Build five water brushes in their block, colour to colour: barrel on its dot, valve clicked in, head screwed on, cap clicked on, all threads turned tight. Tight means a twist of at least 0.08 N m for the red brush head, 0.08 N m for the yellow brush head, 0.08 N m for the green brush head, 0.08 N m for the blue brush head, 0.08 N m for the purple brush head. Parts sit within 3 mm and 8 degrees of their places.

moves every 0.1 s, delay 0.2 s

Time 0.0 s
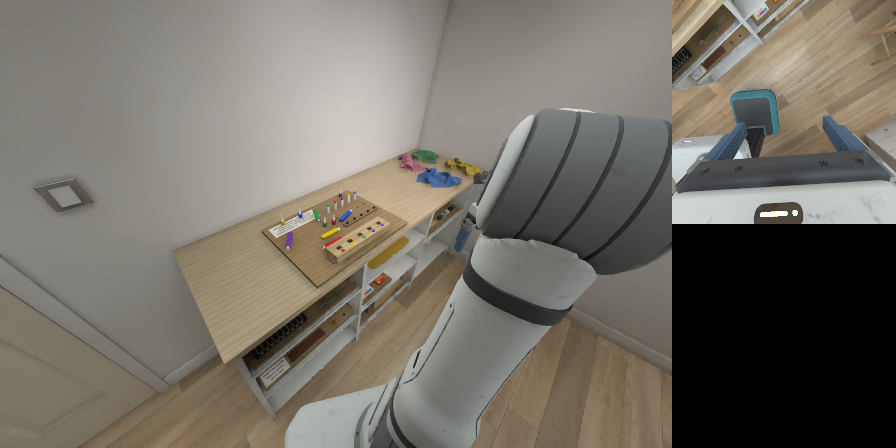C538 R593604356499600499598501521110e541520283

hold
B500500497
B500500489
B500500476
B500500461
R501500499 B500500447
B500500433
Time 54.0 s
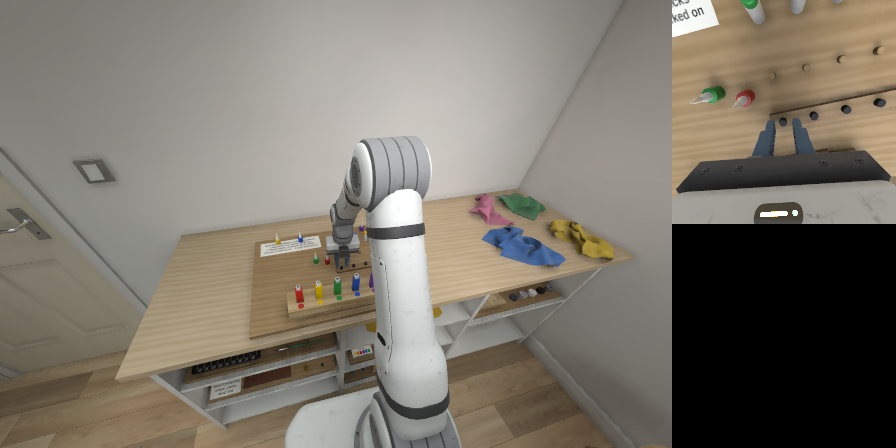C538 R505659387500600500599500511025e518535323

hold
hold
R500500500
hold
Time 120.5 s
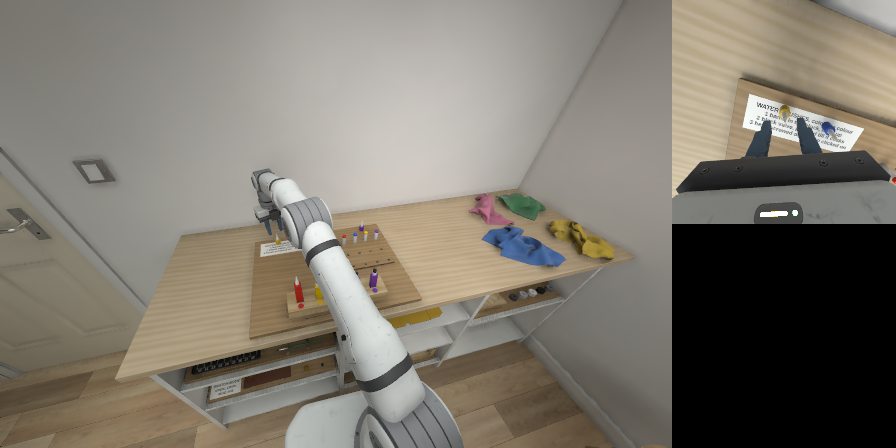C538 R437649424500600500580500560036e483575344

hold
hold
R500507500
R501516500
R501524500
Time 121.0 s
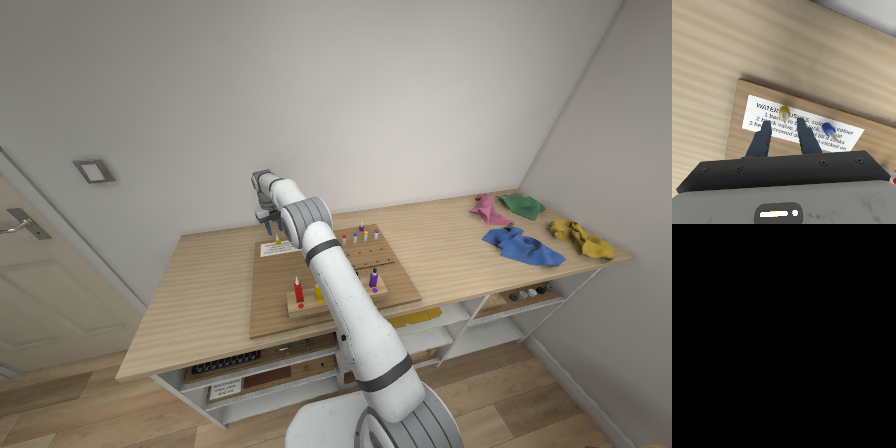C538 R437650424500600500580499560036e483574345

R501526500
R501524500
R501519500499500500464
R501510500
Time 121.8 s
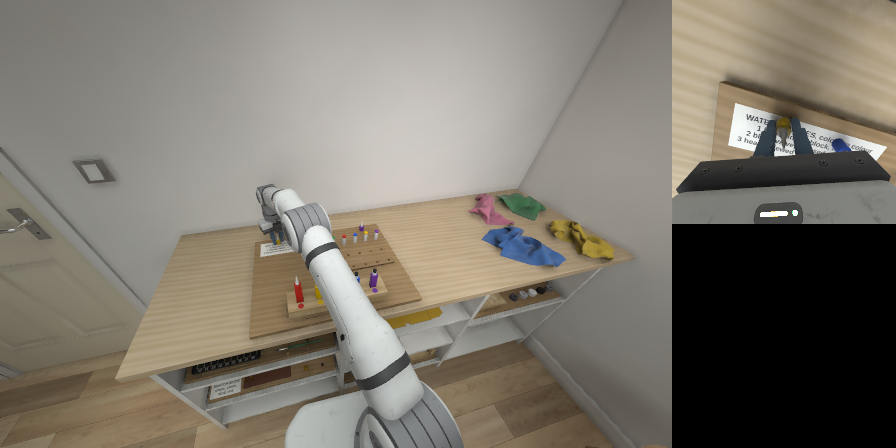C538 R437664424500600499580500560022e482580347

hold
hold
R500490499
R502477497500496500500
R509463490501481500500
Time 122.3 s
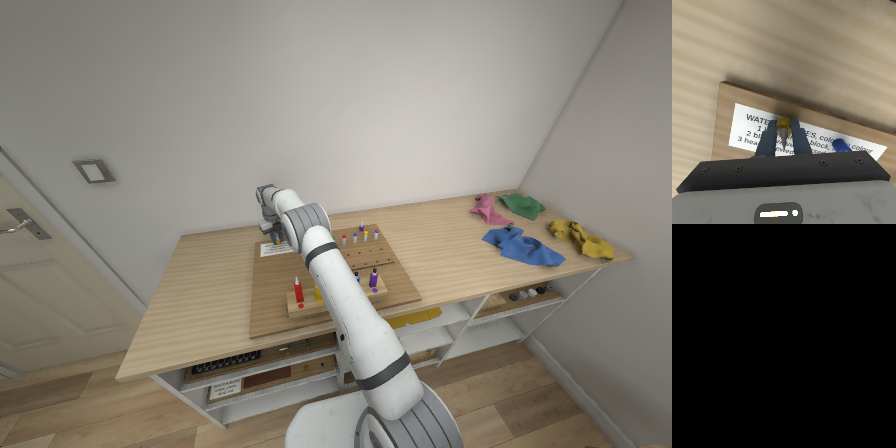C538 R437664424500600500580500560020e482580347

R517456481500466500500
R523456472500456500500
R527462466500450499500
R529467461500448499500
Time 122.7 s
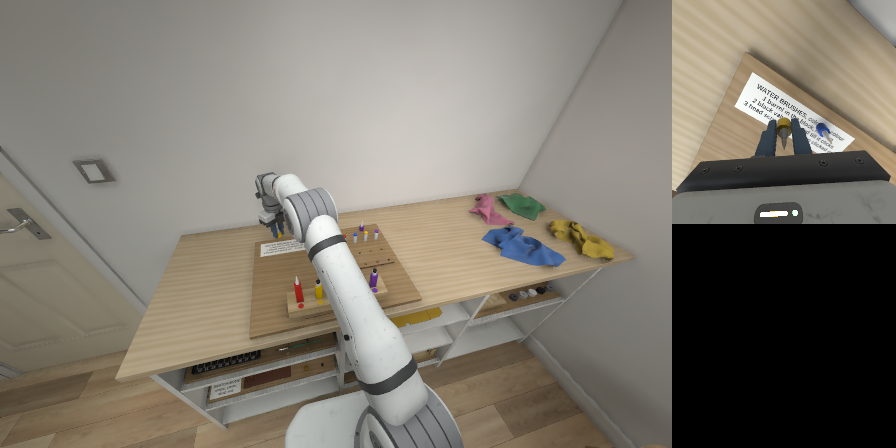C538 R441651420500600500561500579020e486567342

R530471457499448499500
R532475455499449499500
R532479453500450499500
R532483451500451499500
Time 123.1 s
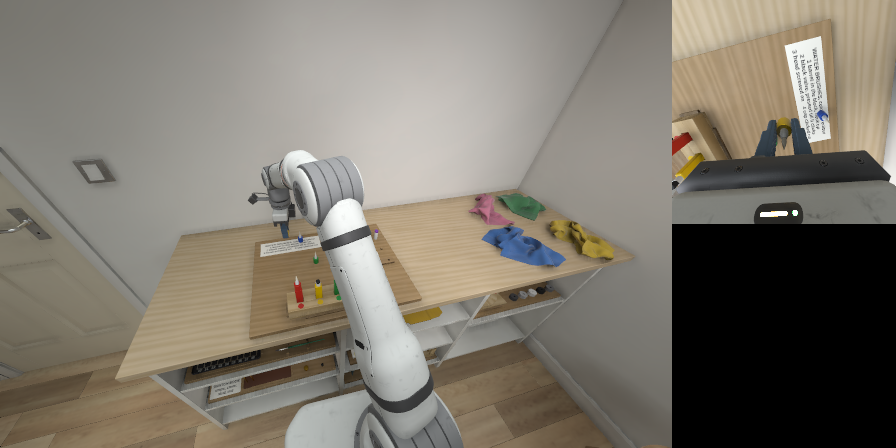C538 R453636404500600500490500599020e496545327

R532486450499452499500
R532490450499454499500
R532494449500455499500
R530499450500457499500
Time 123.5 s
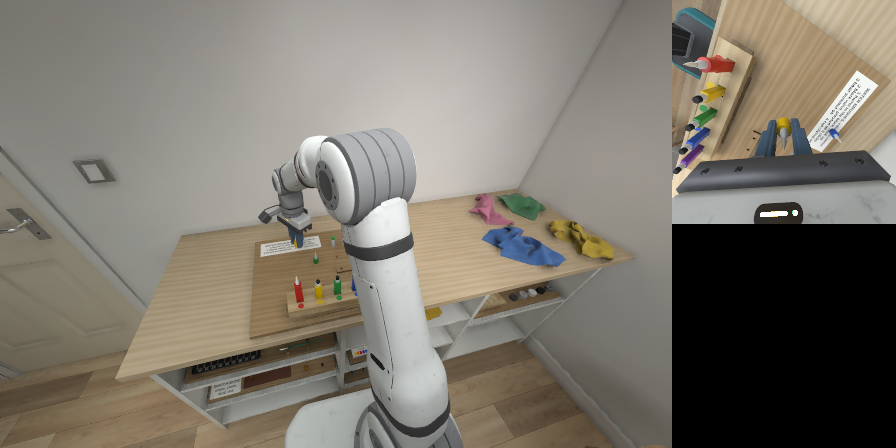C538 R469628380500600500420500560020e507529308

R528503453499461499500
R523507462499468499500
R518509470499475499500
R511511481500484500500
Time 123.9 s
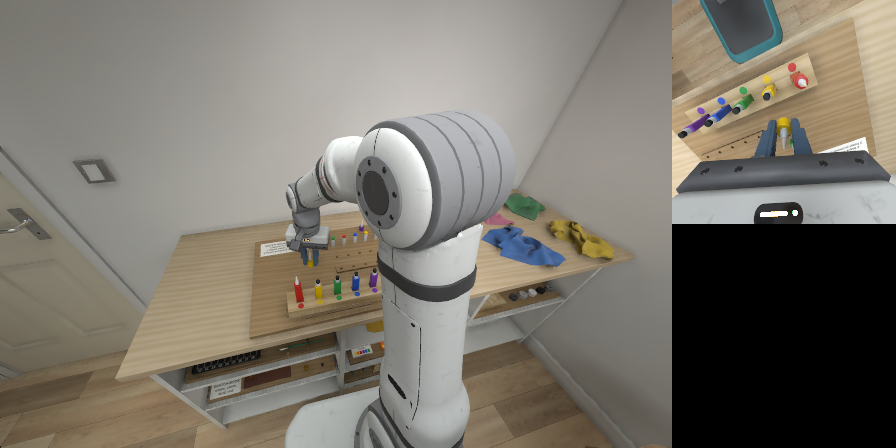C538 R481627361500600501400500509020e518521290

R505511490500492500500
R502507496
R501503499500499500500
R500500500
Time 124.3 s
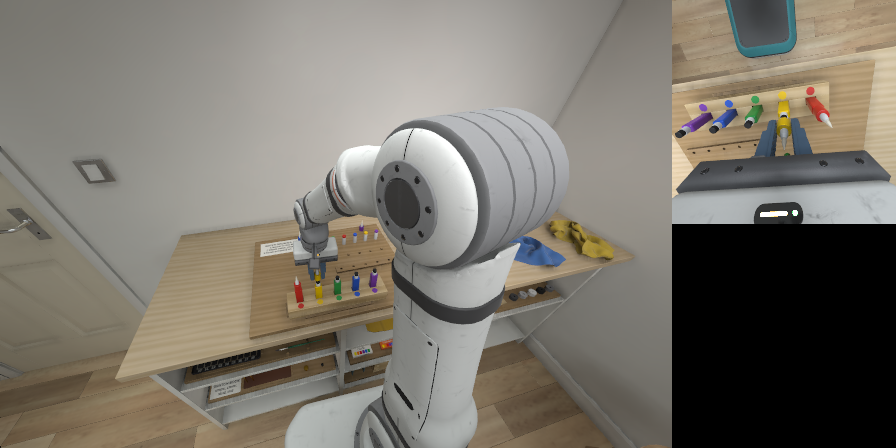C538 R486632351500600500402500483020e521519283

hold
hold
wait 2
R500502500
R499505501
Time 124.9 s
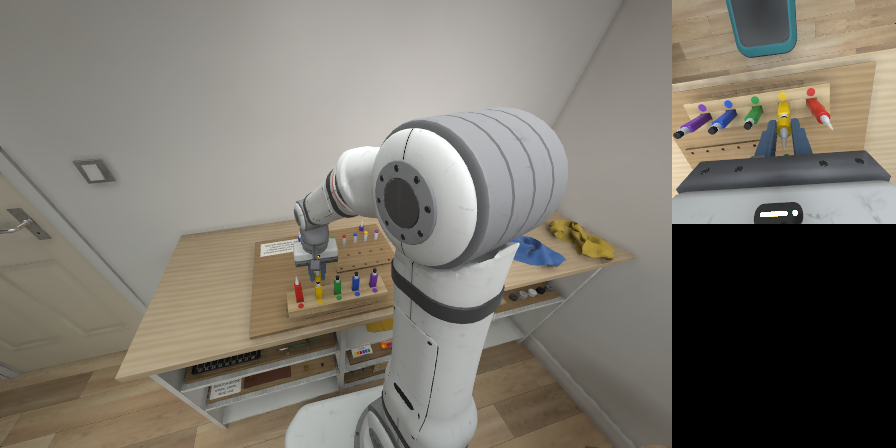C538 R486632351500600500402500482020e521519284

R499508501
R500509500
R500509499
R500507499
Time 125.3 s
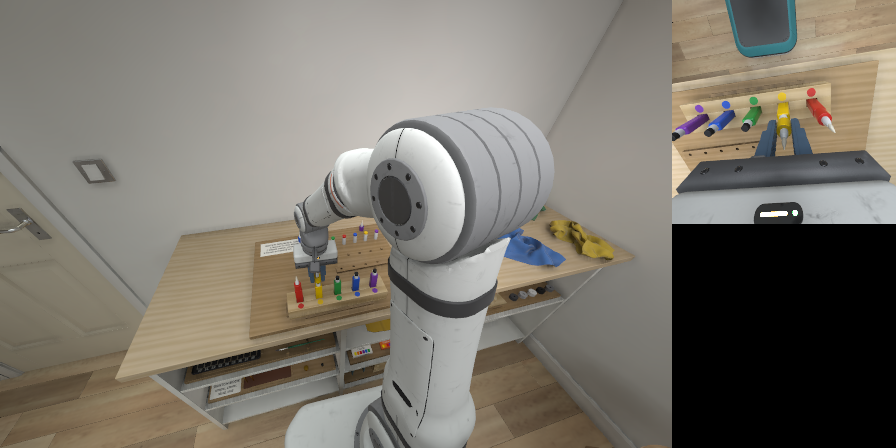C538 R486634352500600500402500482020e520520285

R500504500
R500504500500502500500
R500504500499512500500
R500504500499525500500
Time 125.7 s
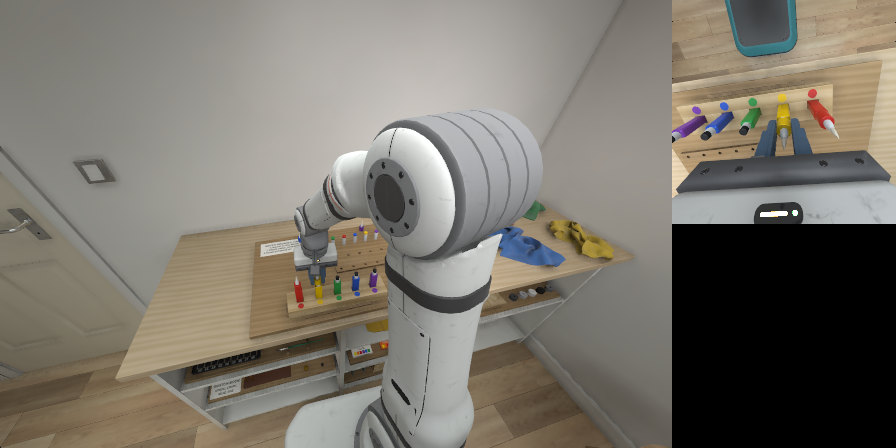C538 R486637352500600501402500483020e519520286

R500504500500540501500
R499504500500550501500
R500501500500541500500
R500501500500527500500
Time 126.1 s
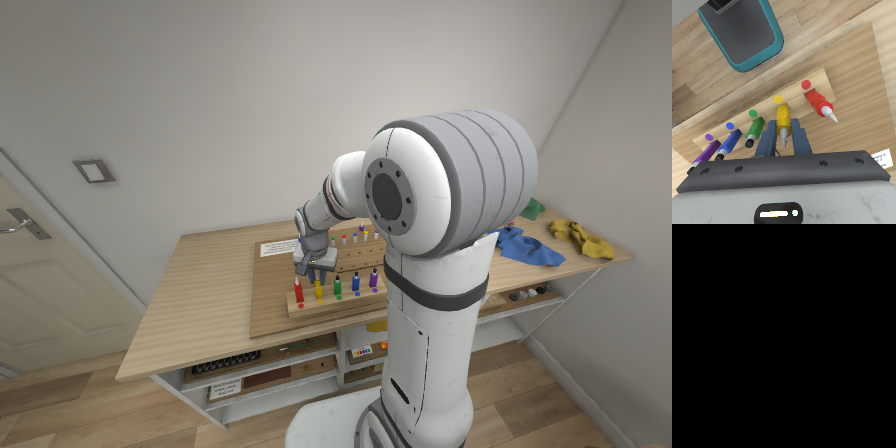C538 R486637352500600500402500518020e519520287

R500501500500521500500
R500501500500520500500
R500501500500519500500
R500501500500522500500
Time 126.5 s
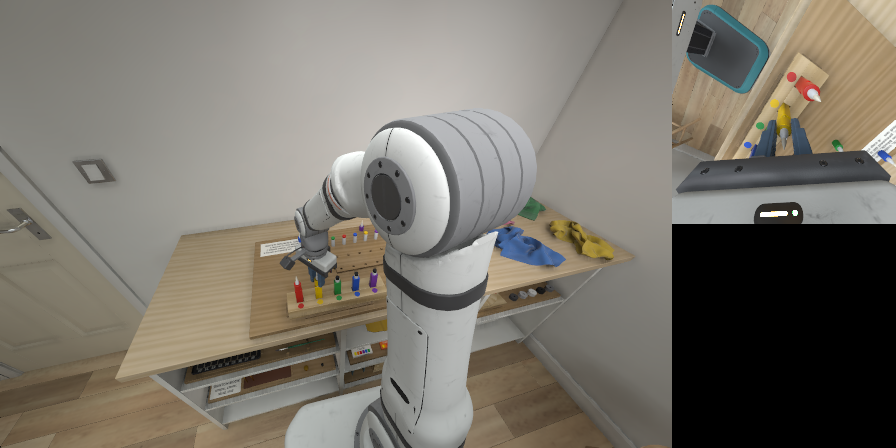C538 R486638352500600500424500565020e519520287

R500501500500536500500
R500501500500550501500
R500501500500556501500
R500501500500558500500
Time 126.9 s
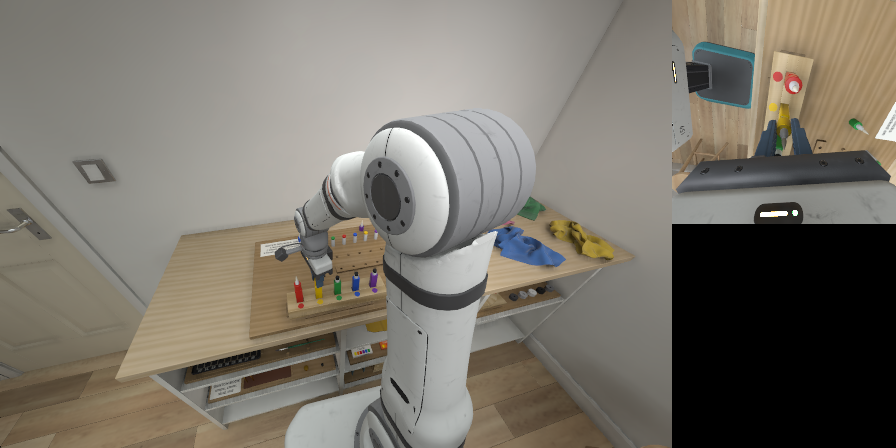C538 R486638352500600500460500592020e519520287

R500501500500559500500
R500501500500559501500
R500501500500558501500
R500501500500558501500
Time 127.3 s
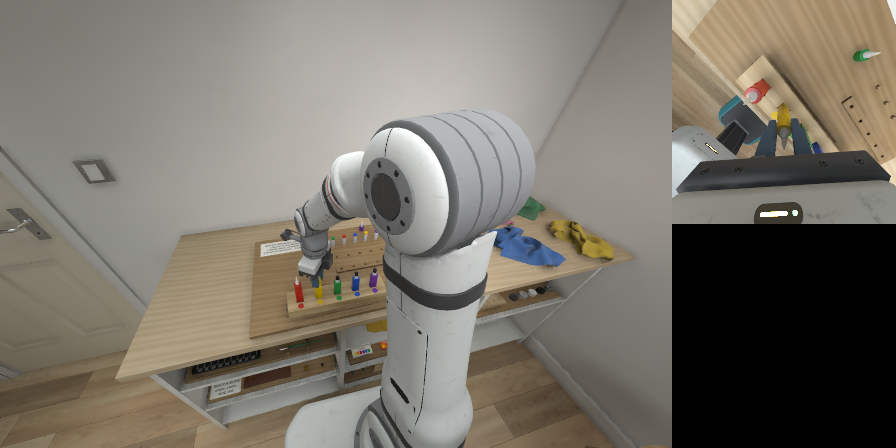C538 R486638352501600500535500594020e519520287

R500501500500559501500
R500501500500559501500
R500501500500558501500
R500501500500558501500
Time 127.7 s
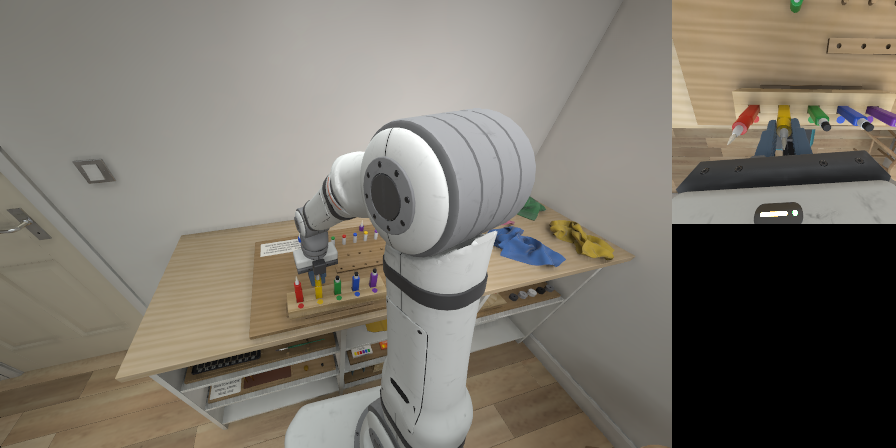C538 R486638352500600500597500523020e519520287

R500501500500559501500
R500501500500559501500
R499501500500559501500
R499501500500558501500
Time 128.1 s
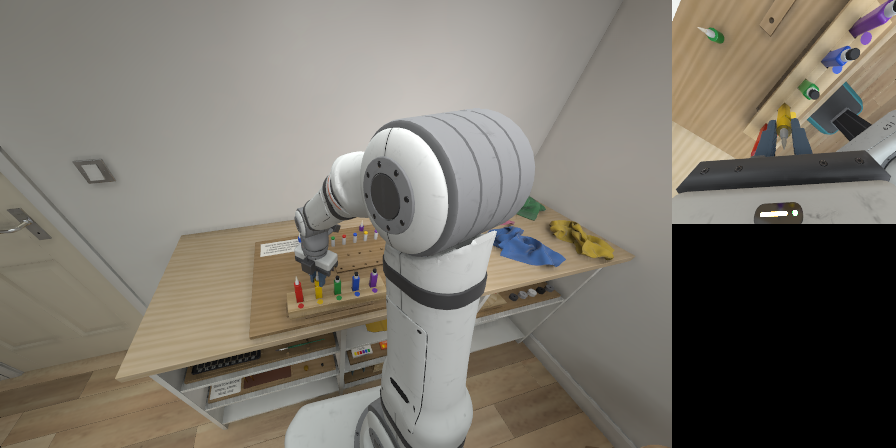C538 R486638352500600500586500449020e519520287

R499501500500558501500
R500501500500559501500
R500501500500559501500
R499501500501557501500
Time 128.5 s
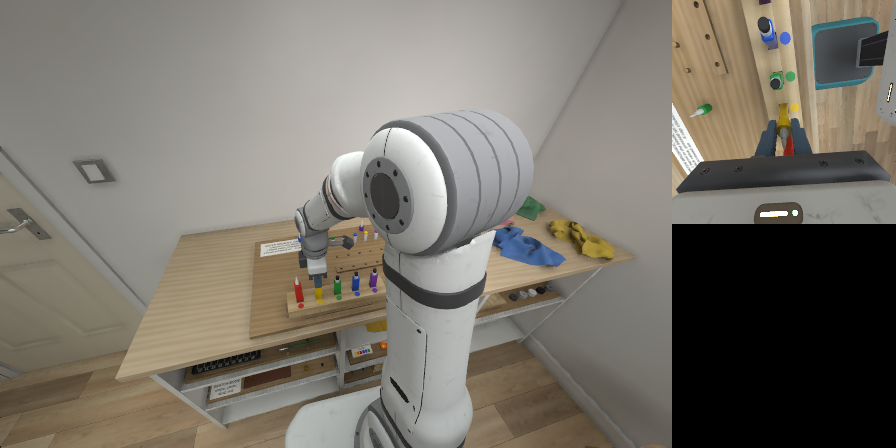C538 R486638352500600500505500400020e519520287

R499501500501546500500
R500501501500533500500
R500501501500518500500
hold
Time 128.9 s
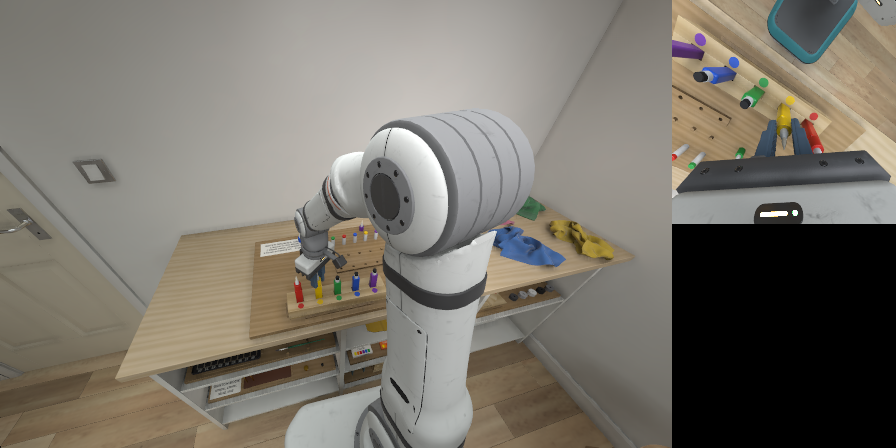C538 R486638352500600500436500423020e519520287

R500501500501501500500
hold
R500500500500500500500
hold
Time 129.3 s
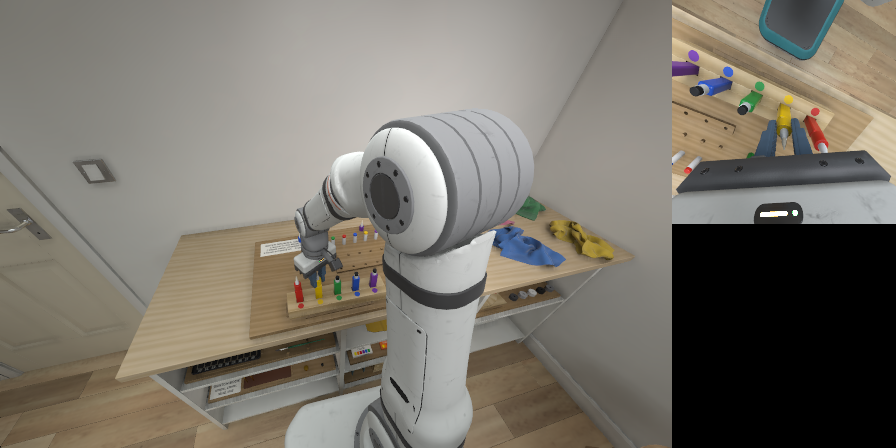C538 R486638352500600500428500431020e519520287

hold
hold
R500500501500487500510
R500501501500473500507
R500501500500459500500
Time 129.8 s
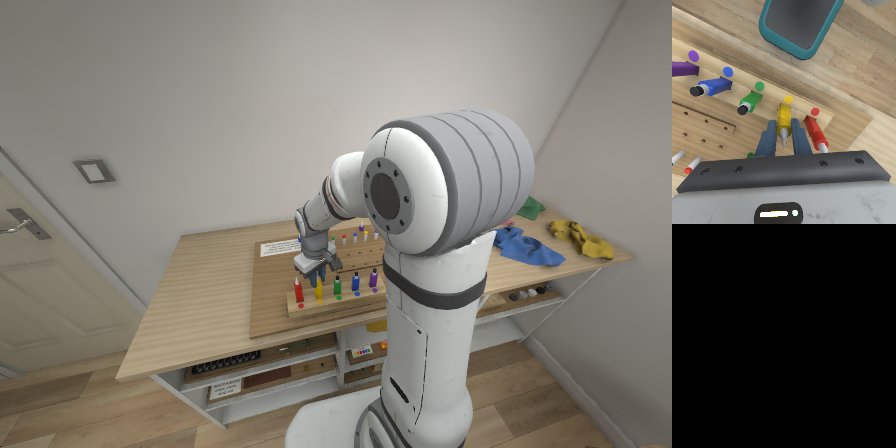C538 R486638352500600500428500431020e519520287

R500500499500448500500
R500499500500443500500
R500500500500442500500
R500500500500442500500
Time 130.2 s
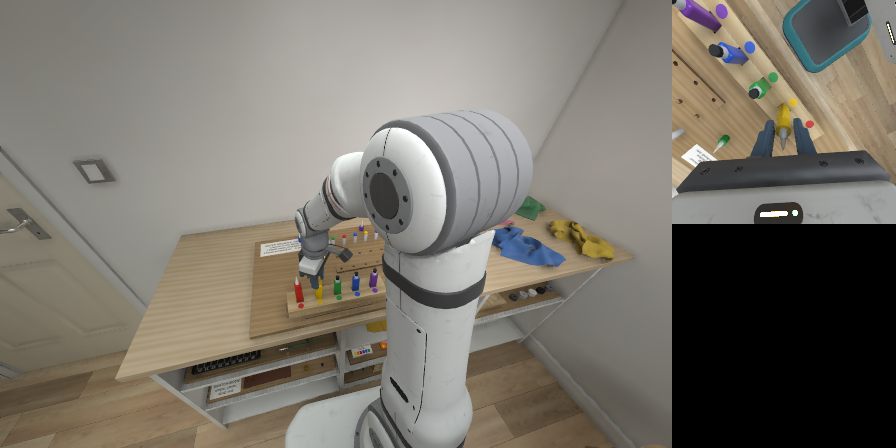C538 R486638352500600500467500406027e519520287

R500500500500442499500
R500500500500442499500
R500500500500441500500
R500500500500441500500
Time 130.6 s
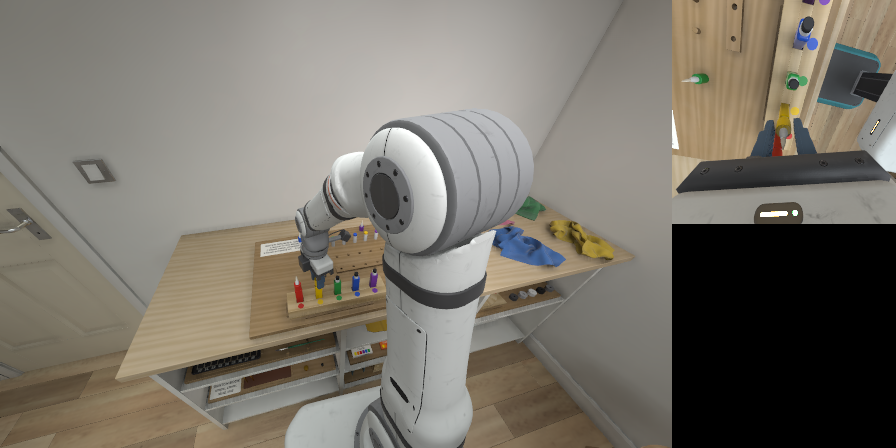C538 R486638352500600500551500414027e519520287

R500500500500442500500
R500500500500442499500
R500500500500442499500
R500499500500442500500
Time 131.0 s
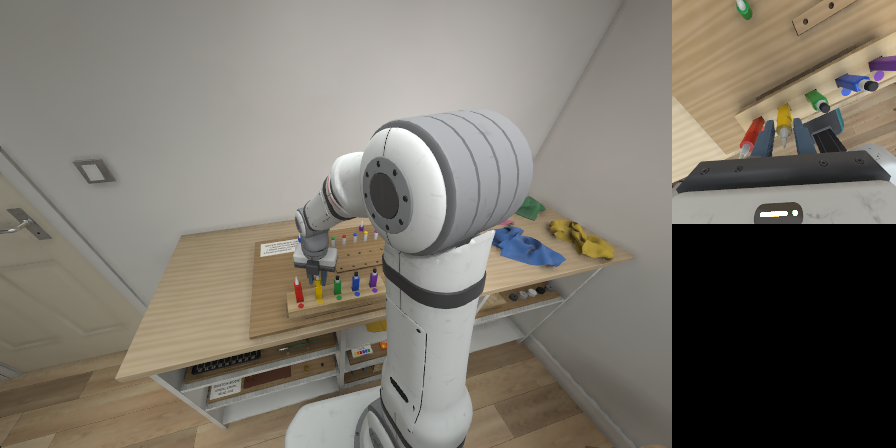C538 R486638352500600500600500495027e519520288

R500499500500441500500
R500500500500441499500
R500500500500442499500
R500500500500442500500
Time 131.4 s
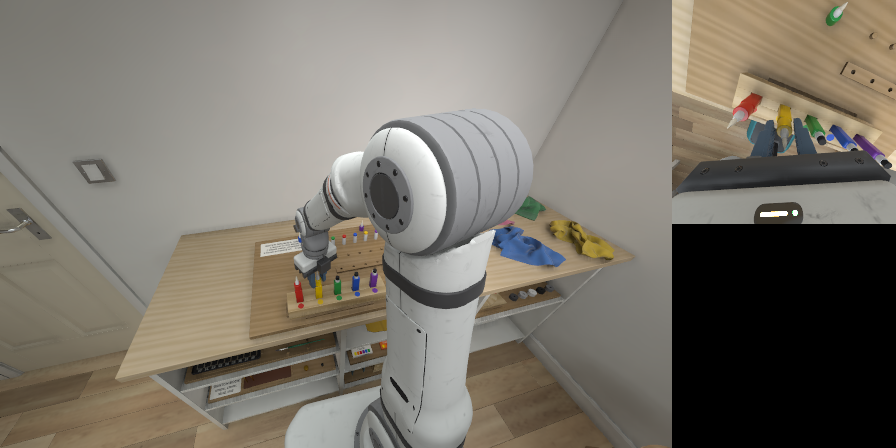C538 R486638352500600500575500566027e519520287

R501500500500442500500
R500500500500442500500
R500500500500441499500
R500500500501441499500
